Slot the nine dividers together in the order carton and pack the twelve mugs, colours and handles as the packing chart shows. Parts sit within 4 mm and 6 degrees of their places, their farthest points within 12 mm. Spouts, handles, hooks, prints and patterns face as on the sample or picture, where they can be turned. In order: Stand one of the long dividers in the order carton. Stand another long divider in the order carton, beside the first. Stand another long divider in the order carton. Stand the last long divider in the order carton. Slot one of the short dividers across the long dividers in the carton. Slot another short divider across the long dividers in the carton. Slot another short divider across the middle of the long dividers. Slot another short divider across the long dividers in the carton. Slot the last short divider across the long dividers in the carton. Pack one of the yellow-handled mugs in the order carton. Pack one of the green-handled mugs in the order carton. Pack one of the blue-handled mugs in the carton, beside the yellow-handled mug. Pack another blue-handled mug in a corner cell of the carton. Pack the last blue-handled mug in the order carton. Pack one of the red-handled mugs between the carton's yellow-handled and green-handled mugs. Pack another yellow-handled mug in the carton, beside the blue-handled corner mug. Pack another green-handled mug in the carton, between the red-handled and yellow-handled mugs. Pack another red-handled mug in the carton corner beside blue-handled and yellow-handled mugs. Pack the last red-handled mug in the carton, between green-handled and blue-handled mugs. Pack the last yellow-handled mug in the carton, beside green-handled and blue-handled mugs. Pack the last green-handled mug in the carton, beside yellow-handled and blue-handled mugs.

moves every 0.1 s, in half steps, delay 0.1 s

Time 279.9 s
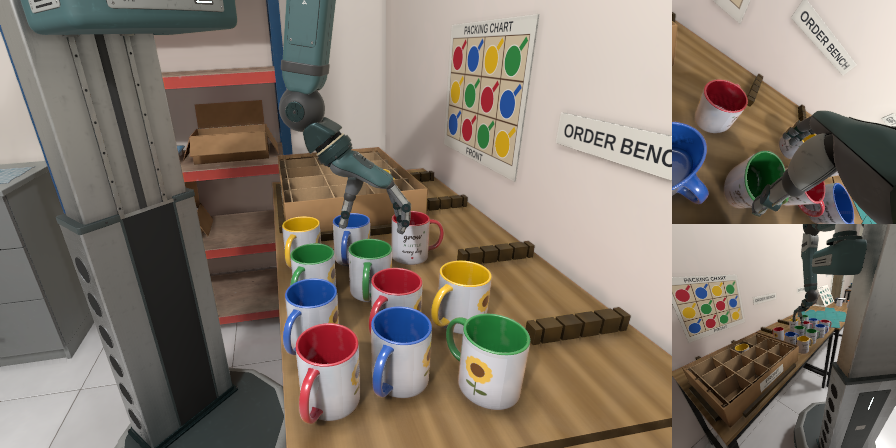C525 R513579415499600497597500478092t515494625i521600626m504600625e491439418

hold
hold
R500500497
hold
R500502500
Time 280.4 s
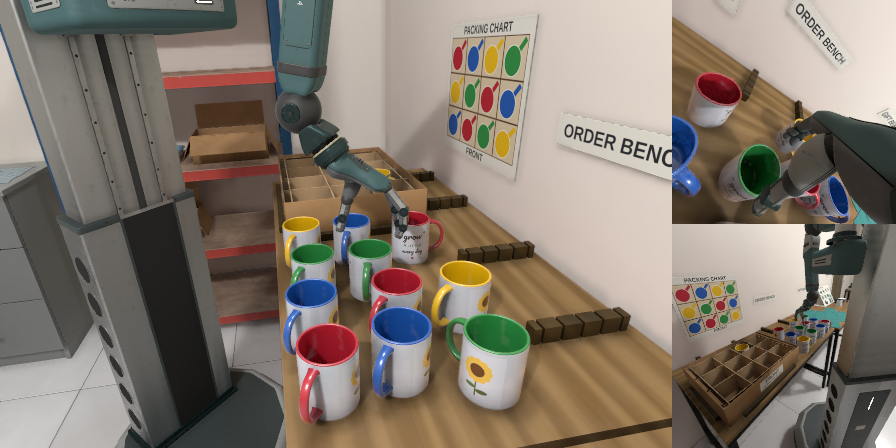C525 R512580414499600496597500477092t515494625i521600626m504600625e491439416

R500518500
R500536500
R500542500
R500538500
R500530500
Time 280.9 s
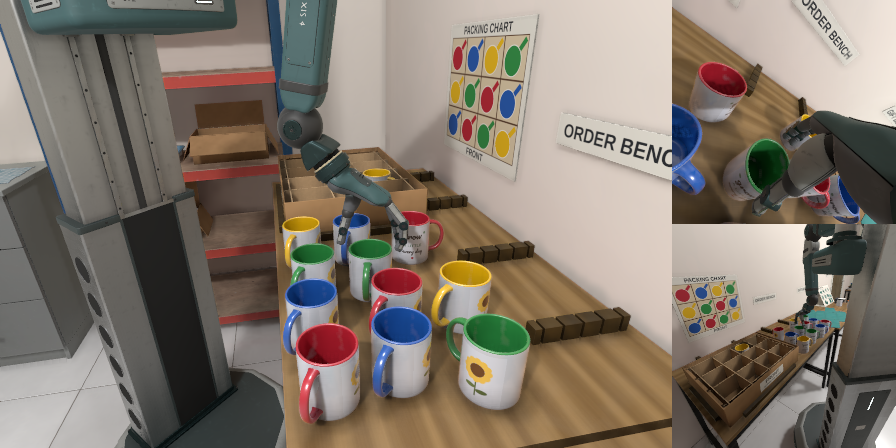C525 R512588414499600497597500477092t515494625i521600626m504600625e491447416

R500520500
R498510499
hold
R500500500
Rt500504500i500495500m500495500
Rt500511500i500488500m500488500
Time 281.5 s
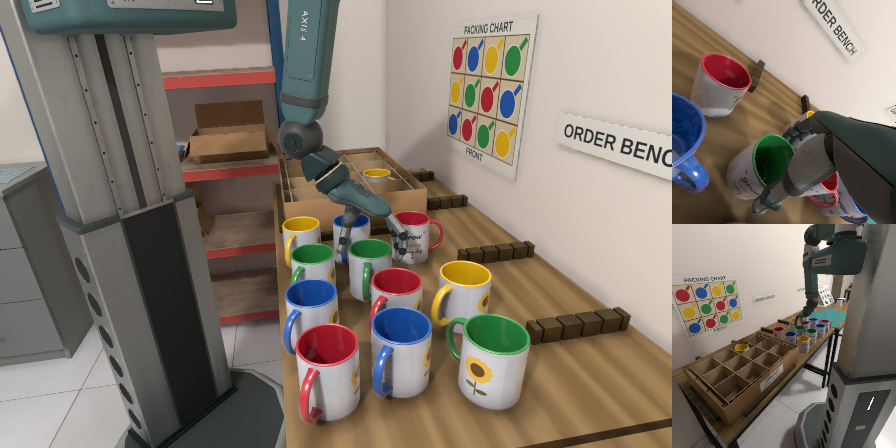C525 R512591414499600496597500477092t515494625i521600626m504600625e491450416

hold
Rt500509500i500490500m500489500
Rt500499500i500501500m501500500
Rt501514501i500492501m500497500
Rt501531499i500482500m500492499
Rt502543495i499473498m500487498
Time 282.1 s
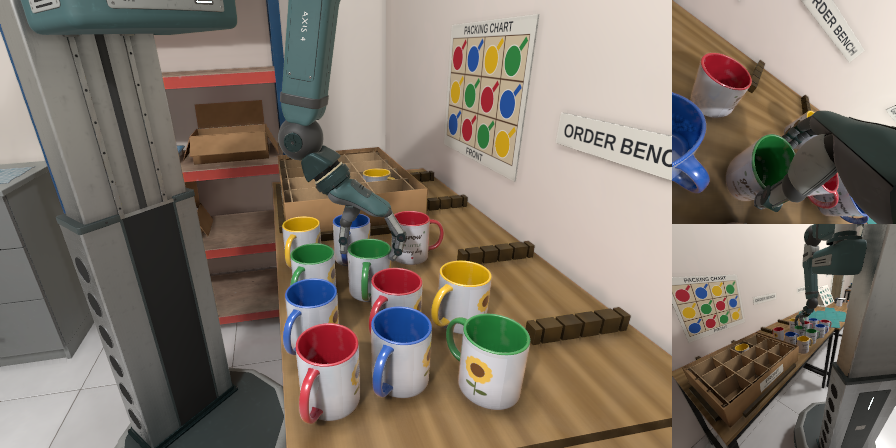C525 R512591414499600496597500477076t515500625i521592626m504590626e491450416

Ri499473498
Ri499472498m501486498
hold
hold
R500492500
R500482500
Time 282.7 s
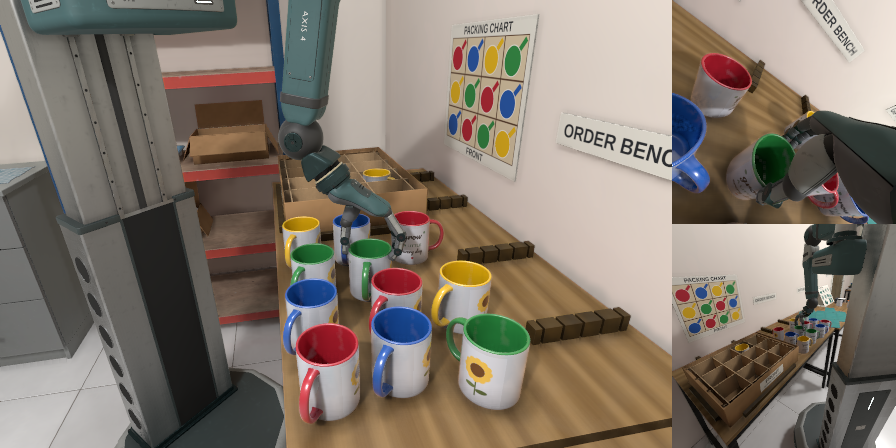C525 R512591414499600497597500477072t515503625i521591626m504589625e491450416

R500456500
R498432499
R498412499
R500406500
R500410500
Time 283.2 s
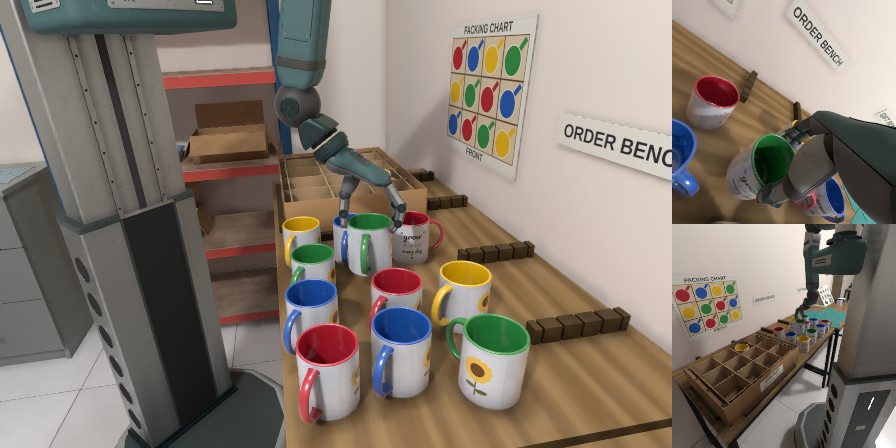C525 R512572414500600496597500477072t515503625i521591626m504589625e490431417

R500424503
R503450512502496501500
R506474529500492500500
R512490558500484500500
R514496585500476500500
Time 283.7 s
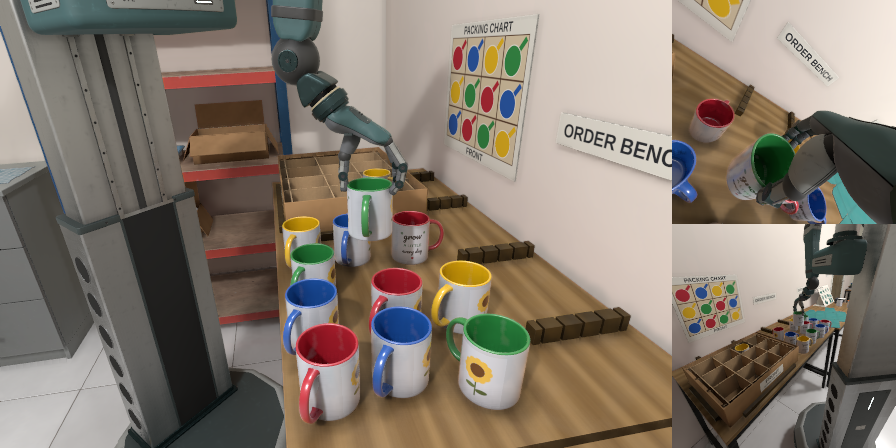C525 R513560418500600496598500481072t515503625i521591626m504589625e487420420

R511500603500472500500
R506500609500472500500
R499498612502470501500
R494498612502470501500
R488498613501470498500
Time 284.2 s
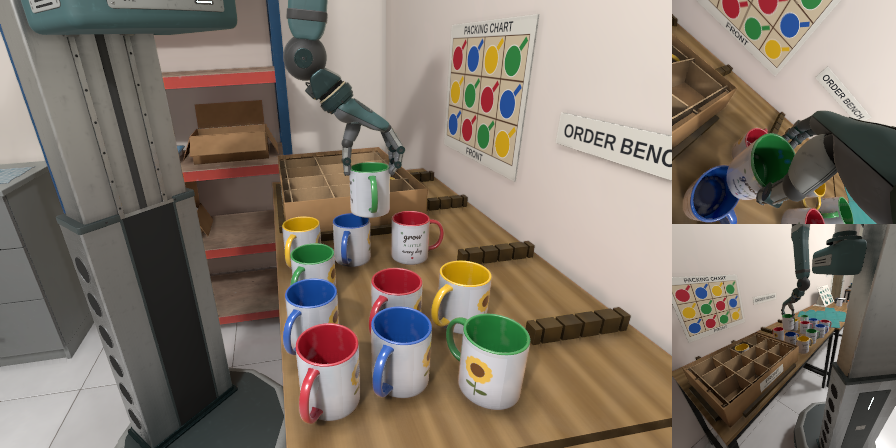C525 R514560449500600496599501511072t515503625i521591626m504589625e489419444

R482498611501470498500
R475498611502470501500
R469500609502470501500t504540494
R463500607500470500500
R457498605500470500500
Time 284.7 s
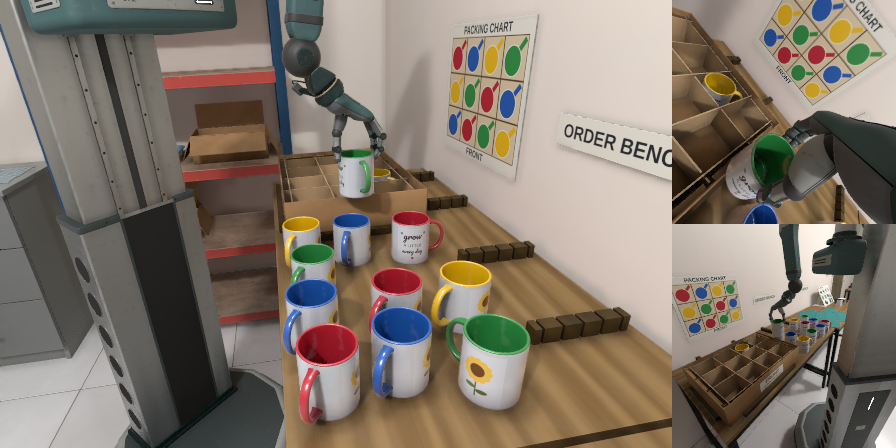C525 R508561475501600496593500536072t515503625i521591626m504589625e486420462

R451498600502472501500
R445498598502472501500
R440498595501470498500
R437498592501470498500
R430498588500470500500
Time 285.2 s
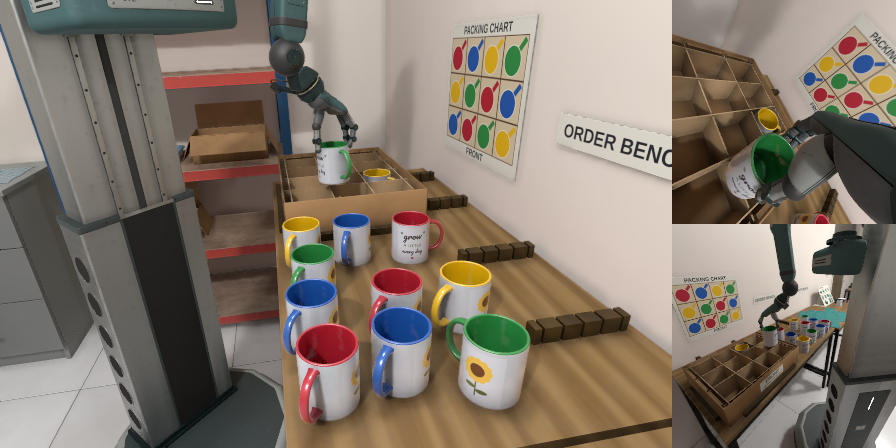C525 R494561501503600496580500561072t516503625i521591626m504589625e477420483

R426498582502472501500t501540494
R428498574502474501500
R435498561500476500500
R455498541500484500500
R475498521502492501500
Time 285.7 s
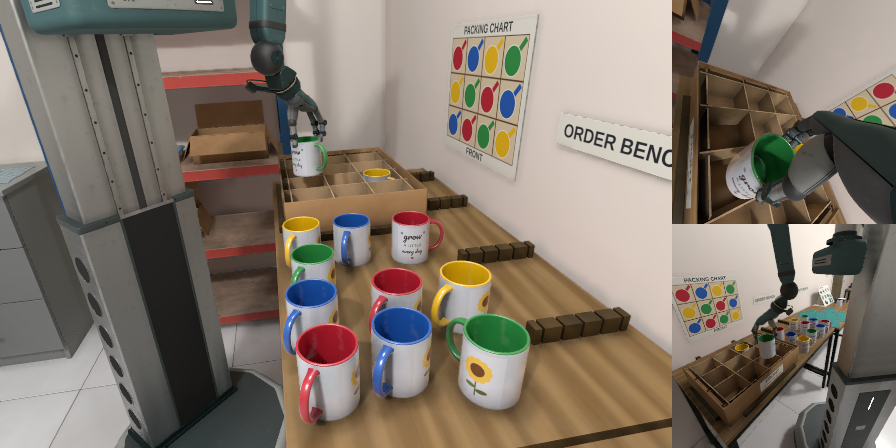C525 R476561520503600497562500579071t516503625i521591626m504589625e463420500

R488498509
hold
hold
hold
R501510498
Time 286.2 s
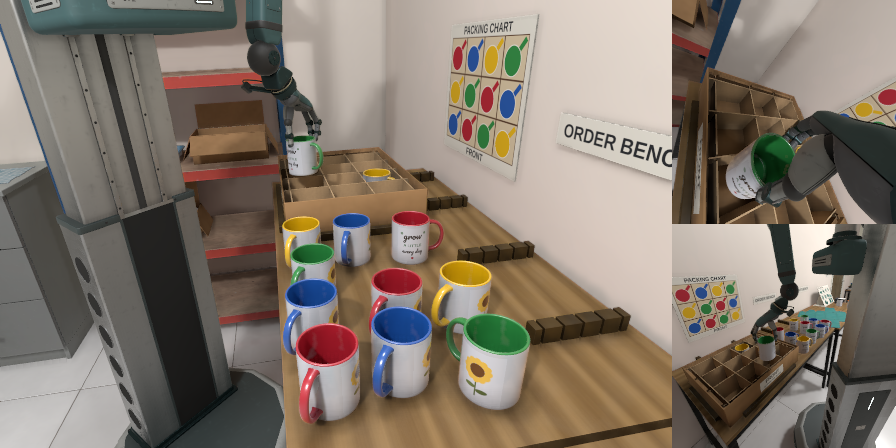C525 R474561521503600497561500579072t516503625i521591626m504589625e461420501

R501524498
R501528498
R500530500
R498546499
R500562500
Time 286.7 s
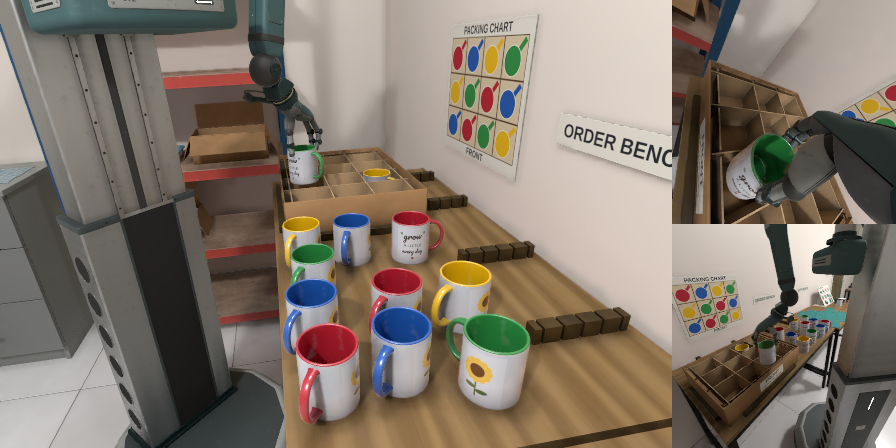C525 R474570521503600497561500579072t516503625i521591626m504589625e463430503

R501570498
R501568498
R498556499t500540494
R498540499
R500526500
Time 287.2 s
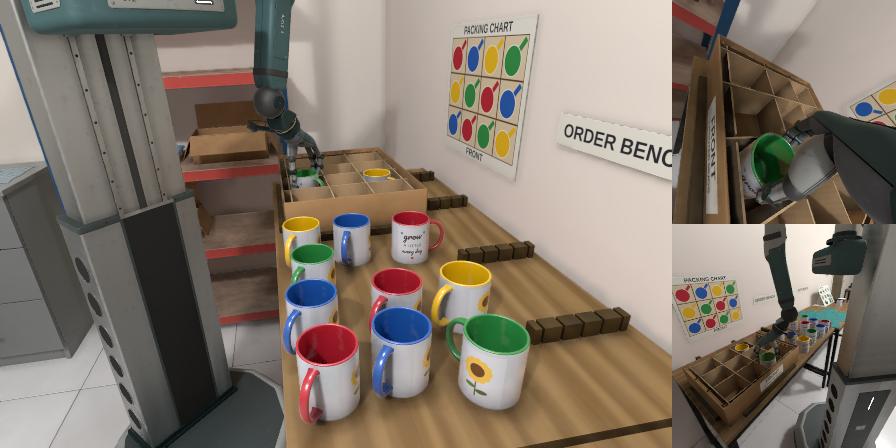C525 R474587521503600497561500579071t515503625i521591626m504589625e465447505

R500516500
R498506499
R498500499
hold
hold
R501500498t501520499i499486500m501493499
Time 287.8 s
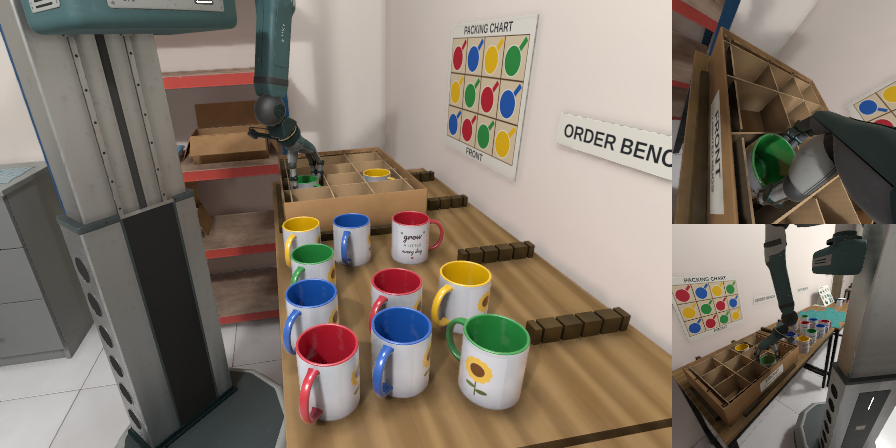C525 R474590521503600497561500579072t514503625i522591626m504589625e465449505

Rt499500500i500499500m500499500
Rt500498500i500502500m500502500
Rt500497500i500504500m500504500
Rt500498500i500504500m500504500
hold
Ri500501500m500505500
Rt501499500
Ri500501500
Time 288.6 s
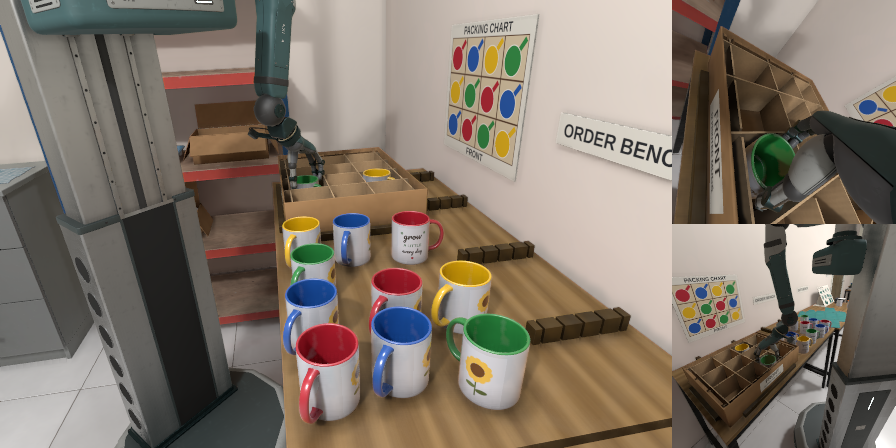C525 R474590521503600497561500579082t514498625i522596626m504594625e465449505

Rt501499500
Rt501499500
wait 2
R500482500
R500462500t500497500i499503500m500503500
R504444495500500500500
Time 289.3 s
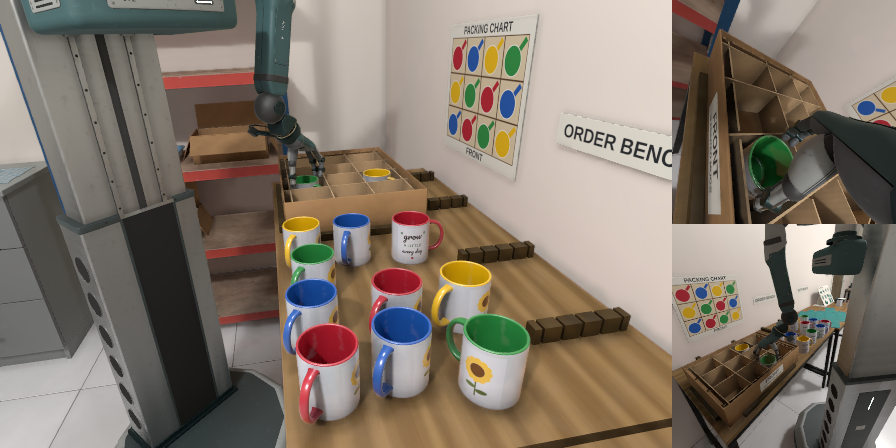C525 R475587521503600497561500579085t515497624i522597626m504597625e465448505

R512438487500504500500
R533458465500512500500
R553486445498520499500
R565500426497526500500
R569502414498528499500
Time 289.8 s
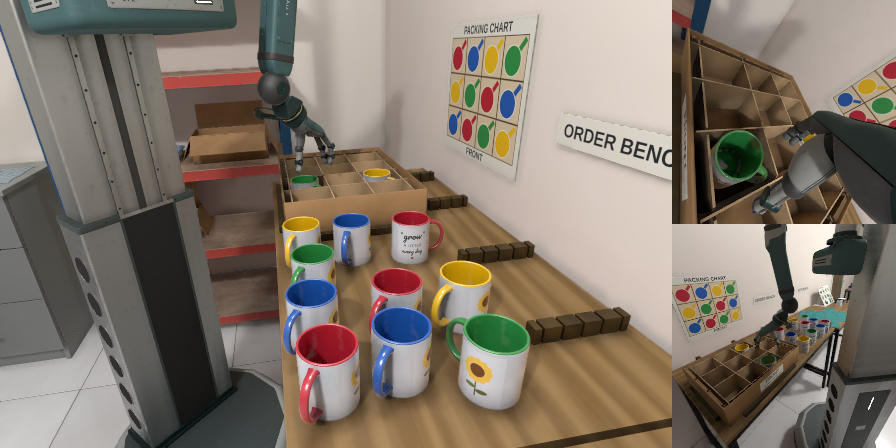C525 R483577512503600497569500572091t515494624i521600626m504600625e470437499

R567502406498530499500
R564502400498530499500
R556502397498530499500
R550502395498530499500
R544502391498530499500
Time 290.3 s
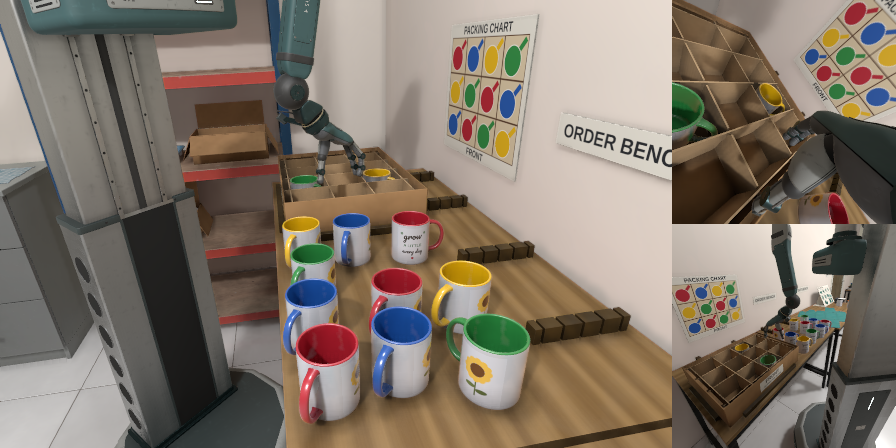C525 R500578487502600495587501550091t515494624i521600626m504600625e484437479

R538500389498530499500
R531500388498530499500
R525502386498530499500
R516504385498530499500
R508502384497528500500
